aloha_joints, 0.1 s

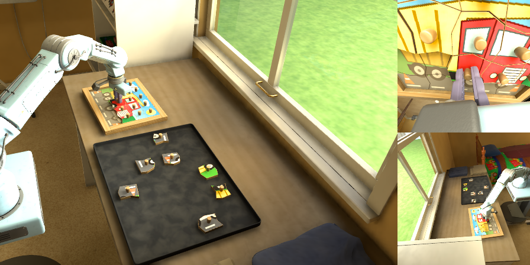R joints -42 62 1 61 -19 67 1, 552 453 800, 0 0 -100, 40 -91 0, 13. Torso joints 469. Base. Camera 254 -912 1689, 37 70 -61, 91 -41 7
[-0.733, 1.084, 0.024, 1.063, -0.340, 1.169, 0.020, 0.18, 0.469, 0.000, 0.000, 0.000]

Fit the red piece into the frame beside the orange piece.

[-0.733, 1.086, 0.024, 1.063, -0.340, 1.168, 0.020, 0.12, 0.469, 0.000, 0.000, 0.000]
